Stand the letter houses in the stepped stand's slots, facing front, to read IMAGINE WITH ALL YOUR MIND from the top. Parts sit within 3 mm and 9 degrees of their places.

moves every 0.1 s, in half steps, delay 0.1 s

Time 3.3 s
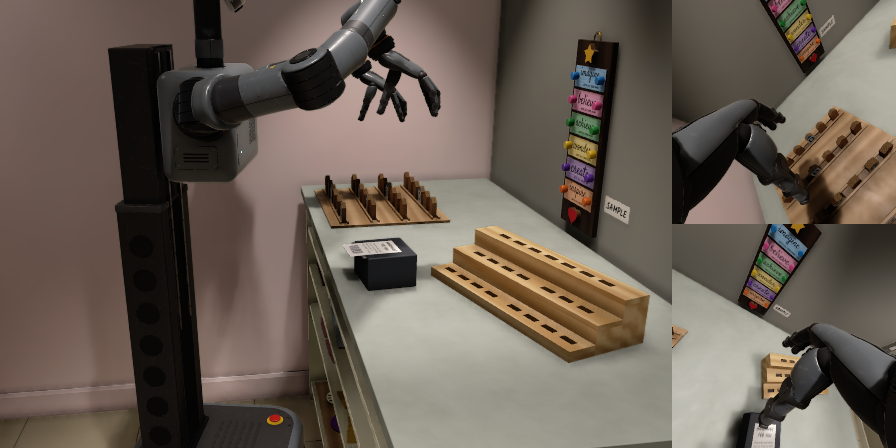C518 R538558636500600501600500491096t517487622i529606624m506607625r482607621e487533555 L529580747500600500400500508096t517513622i529394623m506393625r482393621e424560778

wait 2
Lr501511501
Lr504542495
Lr505563468
Lr504553450
Lr501527455
hold
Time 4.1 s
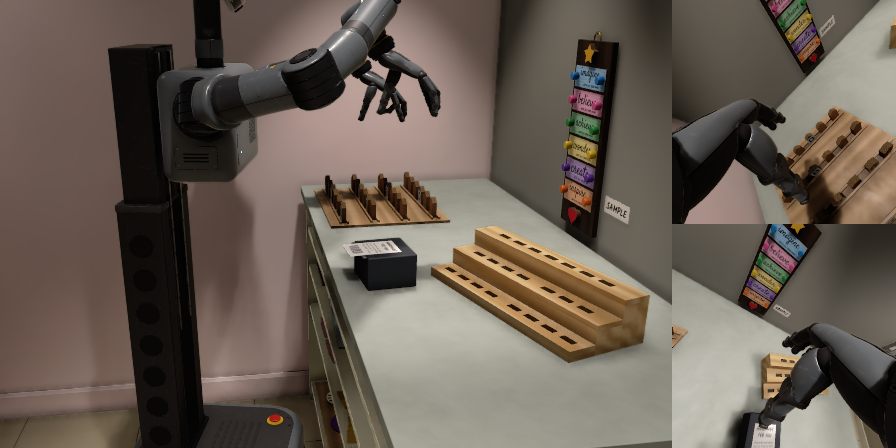C518 R538558636500600501600500491096t517487622i529606624m506607625r482607621e487533555 L529580747500600500400500508096t517513622i529394623m506393625r487459584e424560778

hold
Lr500499495
R500494500 L500494500
R500480500e500482500 L500480500e500482500
R500464500e500464500 L500464500e500464500
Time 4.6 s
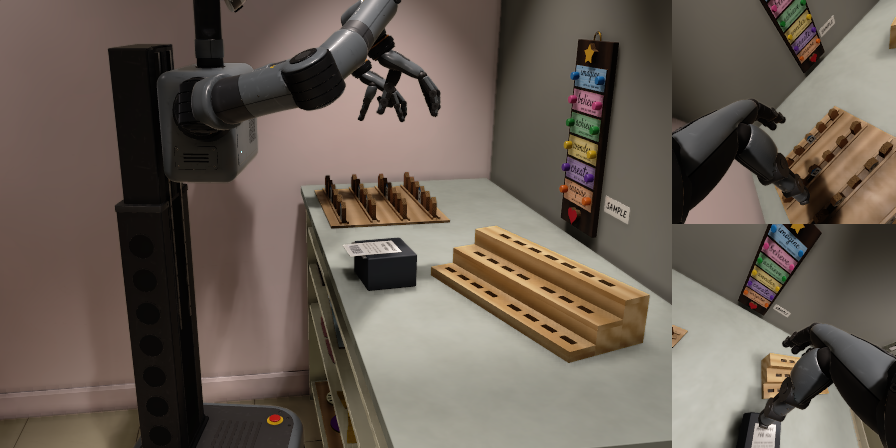C518 R538557636500600501600500491096t517487622i529606624m506607625r482607621e487532555 L529579747499600500400500508096t517513622i529394623m506393625r487460567e424559778

R498452499e500454500 L500452500e500454500
R498448499e500452500 L498448499e502454501
R500450500e500452500 L498450499e502454501
R500460500e500458500 L500460500e498456499
R500478500e501470498 L500476500e496466500
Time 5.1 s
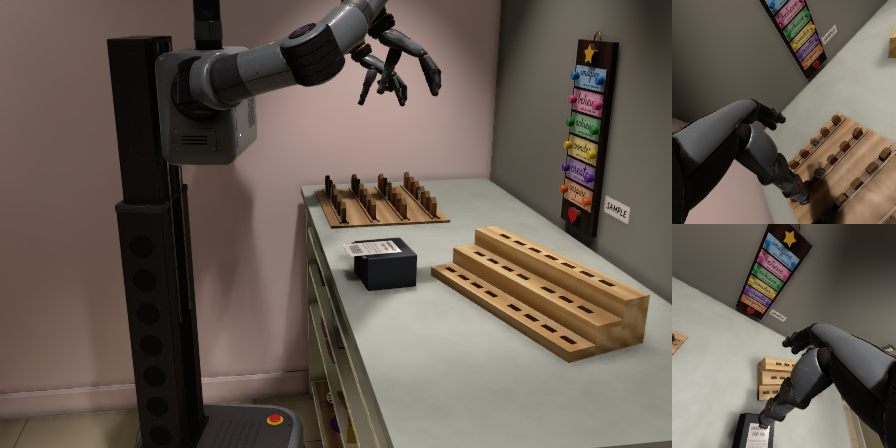C518 R538544636500600501600500491096t517487622i529606624m506607625r482607621e487519555 L529566747500600500400500508096t517513622i529394623m506393625r487460567e424547778

R500492500 L500492500
hold
hold
hold
hold
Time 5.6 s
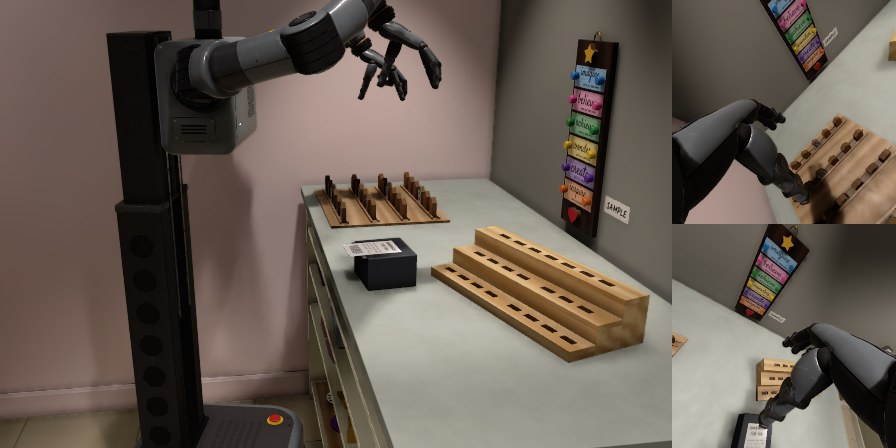C518 R538542636500600501600500491096t517487622i529606624m506607625r482607621e487517555 L529564747500600500400500508096t517513622i529394623m506393625r487460567e424545778

Le504510500
Le511532498
Le519550495
Le527556491
L500500500e526558489
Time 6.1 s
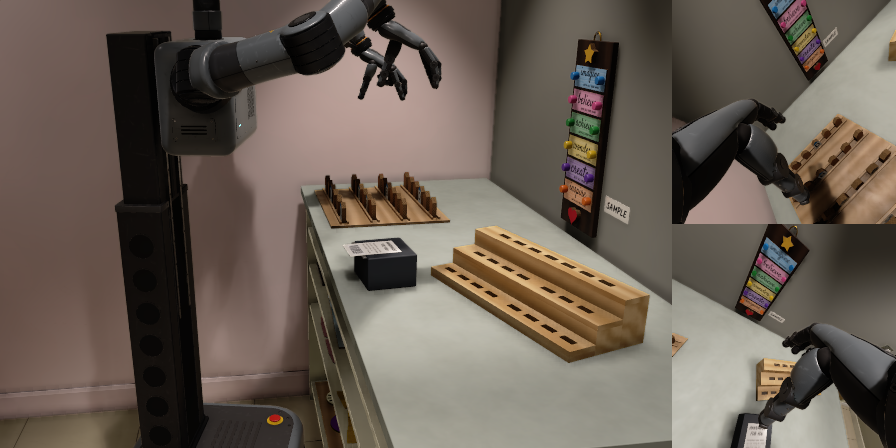C518 R538542636500600501600500491096t517487622i529606624m506607625r482607621e487517555 L529564747500600500400500508096t517513622i529394623m506393625r487460567e428554777

Le529558486
Le527550485
hold
hold
hold
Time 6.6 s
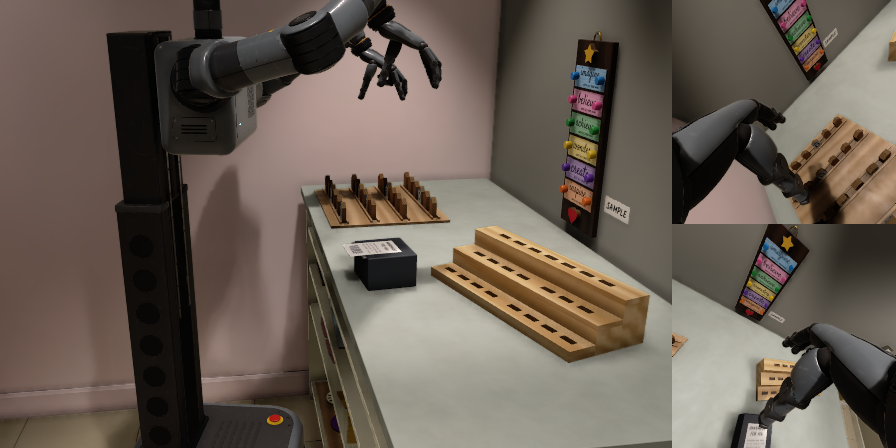C518 R538542636500600501600500491096t517487622i529606624m506607625r482607621e487517555 L529564747500600500400500508096t517513622i529394623m506393625r487460567e432563774

L506508500500486500500t500496501i500504501m500504500
L514516501500468500500t500490502i499509501m500510500
L523528501500450500500t500489502i499511501m500512500
L530538501500436500500t500489501i499512500m500512500
L536548501501426498500t500489500i499512500m500512500
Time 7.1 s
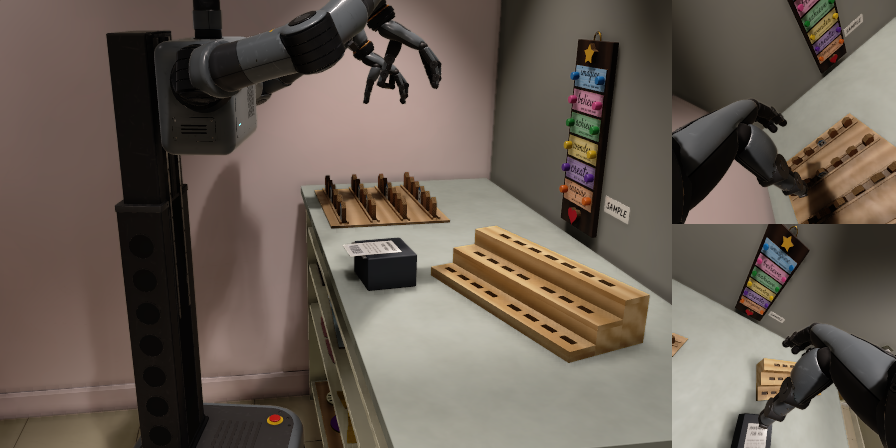C518 R538542636500600501600500491096t517487622i529606623m506607625r482607621e487517555 L533569747499600500402499481083t517503624i528404625m506403625r487460567e434559775

L542556501501418498500t500490500i499512500m500512500
L546560503498414499500t500490500i499512500m500512500
L550562504498412499500t500489500i499512500m500512500e594476490
L553568508500412500500t500490500i499512500m500512500e609524469
L557576503500412500500t500491500i499512500m500512500e611536457
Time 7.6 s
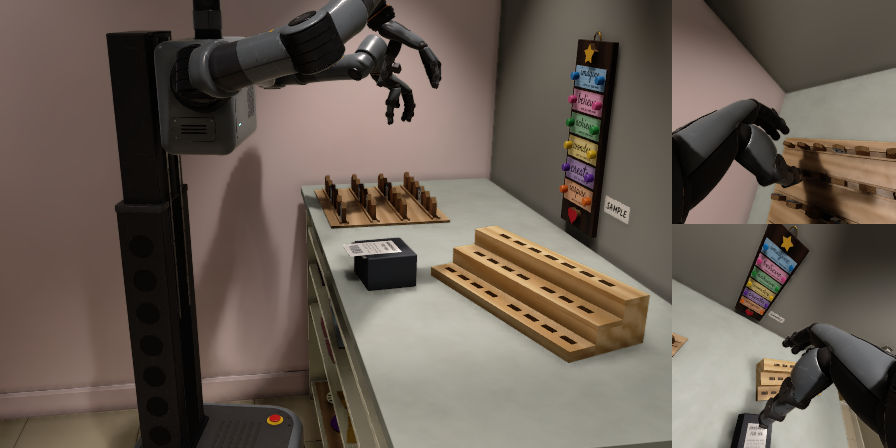C518 R537542636500600501600500491096t517487622i529606624m506607625r482607621e487518555 L545584749499600499444499417049t517488624i526423625m506422625r487460567e456553773

L562582501500414500500t500491500i499506500m500511500e610522449
L564586501500416500500t500490500i499506500m500505500e607512441
L562582501501428498500t500500499i500502500m500501500e595506438
L556572500501442498500t500494498i499507499m500504499r500500499e578512438
L542556501501458498500t500498500i500501500m500502500r500500499e555518446
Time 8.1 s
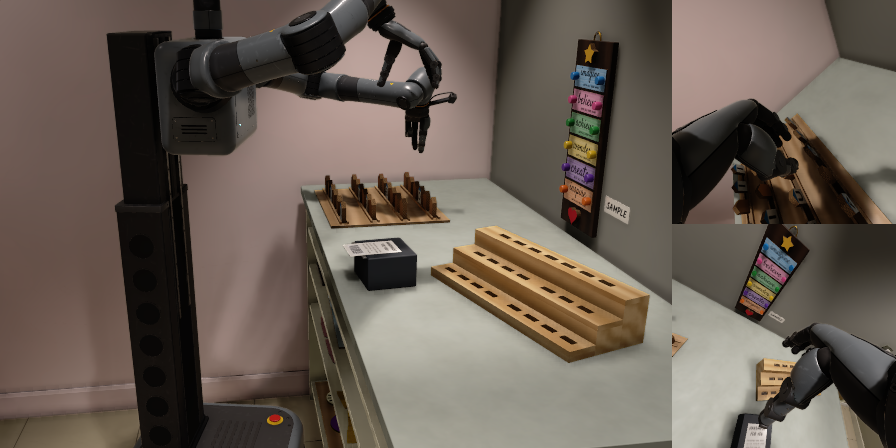C518 R538542636500600501600500491096t517487622i529606623m506607625r482607621e487517555 L561606750499600500514500401028t517477624i525433625m506432625r487460567e483557758

L527540502500474500500t500496500r500501500e535516460
L514522501500488500500t500497500r500500501
L504508500499496497500t500494499i500503499m500503499r500500499
Lt501487497i499507498m500507498r500500497
Lt499500500i500501500m500501500r500499500
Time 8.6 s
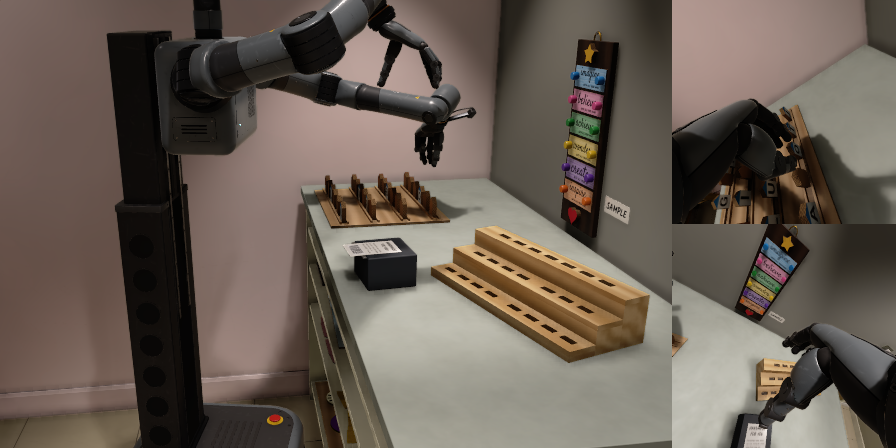C518 R538542636500600501600500491096t517487622i529606623m506607625r482607621e487517555 L566613750500600500532500405019t517471623i525436624m506436624r487460566e488559752

L500500500500500500500i500497501m500497501r500500501
Lt499506502
Lt500503501
hold
L499500502500502500500
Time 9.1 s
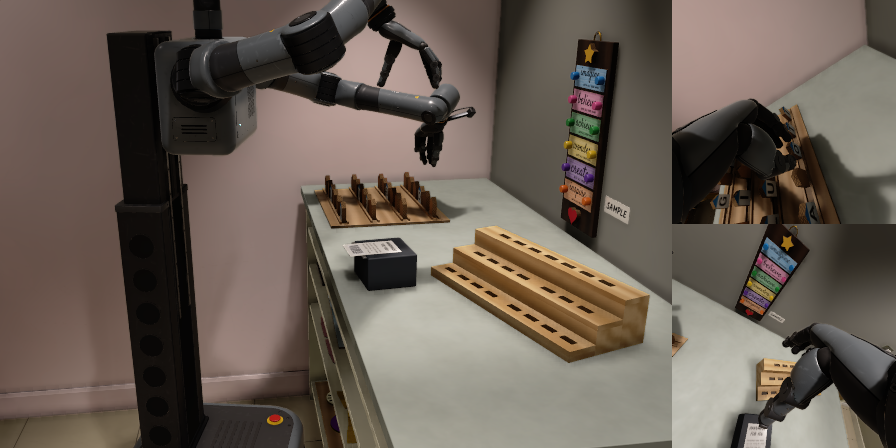C518 R538542636500600501600500491096t517487622i529606624m506607625r482607621e487517555 L566613750500600500532500405021t517472623i525435625m506435625r487460566e488560752

L505504510500510500500
L512508520500520500500
L518512531500534500500
L523514541500544500500
L524514544500546500500
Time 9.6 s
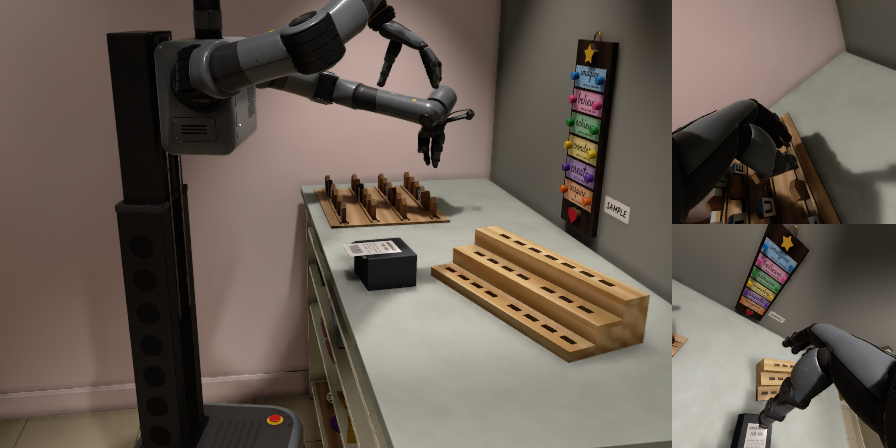C518 R538542636500600501600500491096t517487622i529606623m506607625r482607621e487517555 L571616758499600500505500400021t517472623i525435625m506434625r487460566e485558756

L523512539501544498500
L518512531501534498500
L513508522500524500500
L508502512500514500500
hold
